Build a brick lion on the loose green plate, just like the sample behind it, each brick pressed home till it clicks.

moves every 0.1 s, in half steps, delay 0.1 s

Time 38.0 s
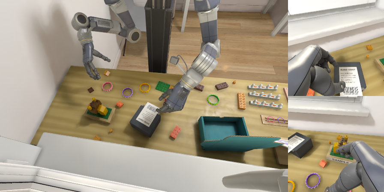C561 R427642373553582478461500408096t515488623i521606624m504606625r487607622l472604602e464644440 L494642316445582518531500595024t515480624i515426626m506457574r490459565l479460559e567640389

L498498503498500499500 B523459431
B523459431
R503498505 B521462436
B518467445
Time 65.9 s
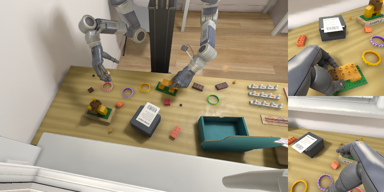C561 R448642368555582485473500404096t515488623i521606624m504606625r487607622l472604602e477644439 L522674366451584523542500591015t515475624i515434625m507456563r490457556l478458551e584635450

L488522506
hold
hold
L500498500
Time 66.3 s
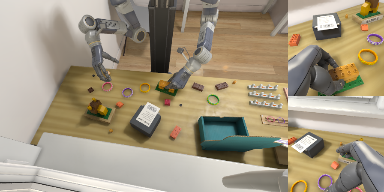C561 R449642368555582484473500404096t515488623i521606624m504606625r487607622l472604602e477644439 L520677366451584523543500591015t515475624i515434625m507456563r490457556l478458551e584635450

hold
L500500500
L502502501499498502500
L502504501499496502500t502486497m500499500
L502504501
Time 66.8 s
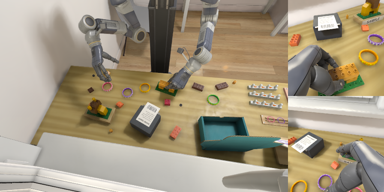C561 R449642368555582485473500404096t515488623i521606624m504606625r487607622l472604602e477644439 L520677366450584522541501591016t515475624i515434625m507455562r490457556l478458551e584635451

L500504500
L500504500
L500504503
L500502503
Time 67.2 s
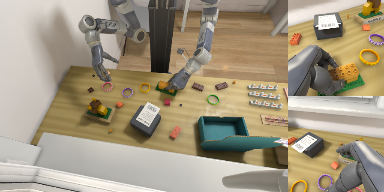C561 R448642368555582484473500404096t515488623i521606624m504606625r487607622l472604602e477644439 L520678366450584522541501591016t516475624i515434625m507455562r490457556l478458551e584635451

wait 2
L500498503
L500496503
L500496500497502500500e510498497
Le508498496
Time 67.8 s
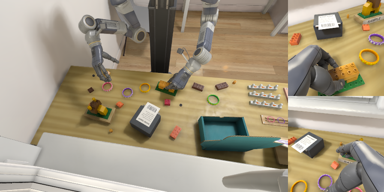C561 R448642368555582484473500404096t515488623i521606624m504606625r487607622l472604602e477644439 L520678366450584521541501591016t516475624i515434625m507455562r490457556l478458551e585635451

L499502502
L500506503
L500504503500502500500
hold
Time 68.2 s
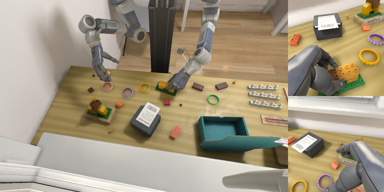C561 R448642368555582484473500404096t515488623i521606624m504606625r487607622l472604602e477643439 L520678366450584521542502591016t516475625i515434625m507455562r490457556l478458551e585634450

hold
L502502504497500500500
L502502507
L499502507
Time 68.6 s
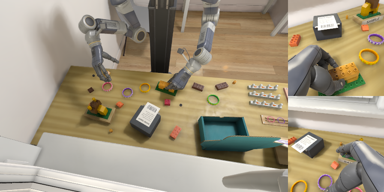C561 R448642368555582484473500404096t515488623i521606624m504606625r487607622l472604602e477643439 L520678366450584521542503590016t516475625i515434625m507455562r490457556l478458551e586634451

L496502502
hold
L497502498t499486497
L500502497
